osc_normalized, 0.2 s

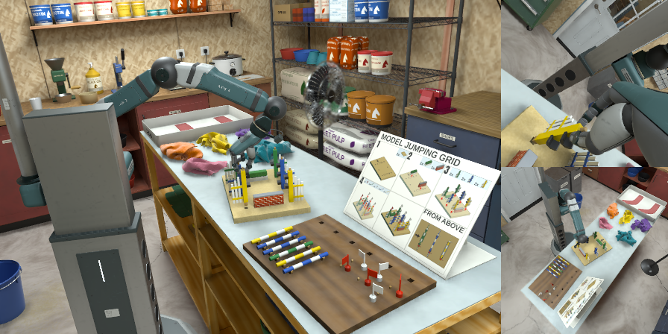R -50 -495 167, 21 2 -98, -6 100 0, 2, tips 16 35 124, 16 60 125, 7 45 62. Base. Camera -1319 -409 684, 92 -8 -37, -12 -99 -7

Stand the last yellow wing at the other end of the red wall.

[0.000, -0.003, -0.023, 0.012, 0.011, 0.000, 1.00, 0.000, 0.000, 0.000, 0.000, 0.000, 0.000, 0.000, 0.000, 0.000, 0.000, 0.000, 0.000]
